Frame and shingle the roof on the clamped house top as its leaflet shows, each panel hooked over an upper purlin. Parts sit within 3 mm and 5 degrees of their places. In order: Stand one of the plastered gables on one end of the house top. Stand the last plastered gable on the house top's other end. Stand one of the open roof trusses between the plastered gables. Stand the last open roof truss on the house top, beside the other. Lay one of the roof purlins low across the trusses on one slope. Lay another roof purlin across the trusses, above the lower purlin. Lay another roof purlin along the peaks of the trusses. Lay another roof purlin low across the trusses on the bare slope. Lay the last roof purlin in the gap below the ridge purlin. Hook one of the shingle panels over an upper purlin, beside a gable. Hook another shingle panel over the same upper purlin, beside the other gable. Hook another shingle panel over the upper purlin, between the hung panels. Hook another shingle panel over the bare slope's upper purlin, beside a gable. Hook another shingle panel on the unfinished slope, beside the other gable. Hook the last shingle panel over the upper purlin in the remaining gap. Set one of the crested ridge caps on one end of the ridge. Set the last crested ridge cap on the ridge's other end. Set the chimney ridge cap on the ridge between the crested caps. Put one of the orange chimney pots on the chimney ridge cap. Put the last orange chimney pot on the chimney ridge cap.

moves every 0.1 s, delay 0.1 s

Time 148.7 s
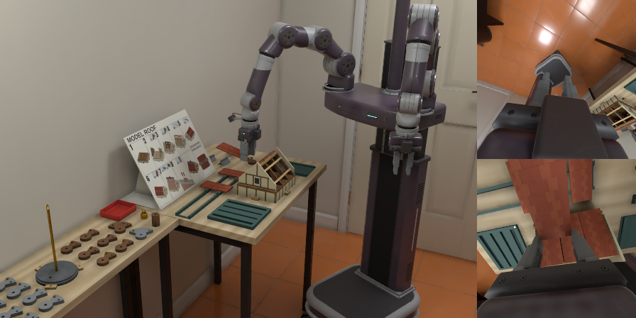C522 R515700753493599508547497588057e550580766 L634678655502600504401501515029e646559685

R538484472507500510500
R540496473507500510500
R539508474507499511500
R538518475507499511500
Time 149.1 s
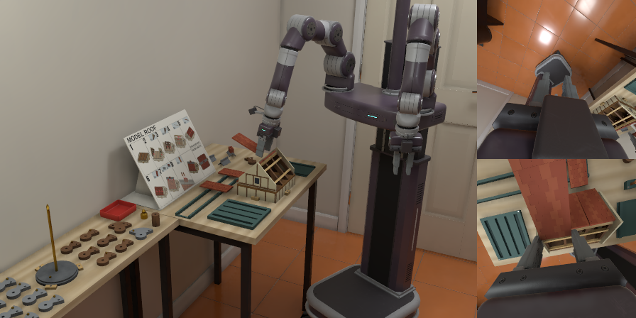C522 R531695741478596517547495588057e566579753 L634678655502600504401501515029e646559685

R536526477506499512500
R534533480505499513500
R529537484504498514500
R523538488502498513500
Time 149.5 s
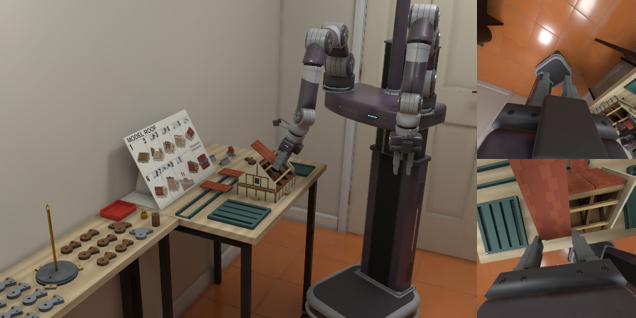C522 R546707732461588526547495588057e580595740 L634678655501600504401501515029e646559685

R516534493500499510500
R509527497500499507500
R504517499500499504500
R501507500
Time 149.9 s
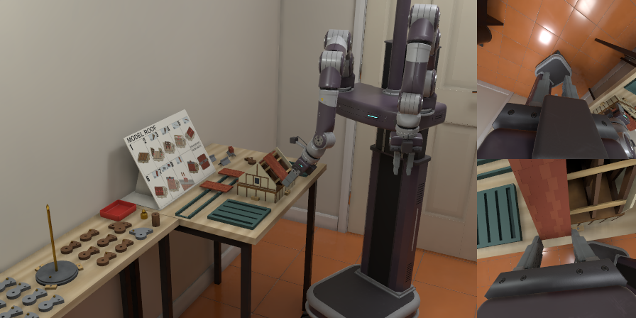C522 R551719729449582527546499589057e586607735 L634678655501600504401501515029e646559685

hold
hold
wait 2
R500500502
hold
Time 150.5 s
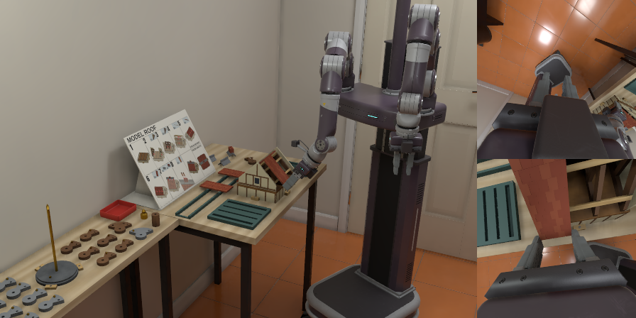C522 R551721729448581527545500589057e587609735 L634678655501600504401501515029e646559685

hold
hold
R499500502
R497501503
R496502504
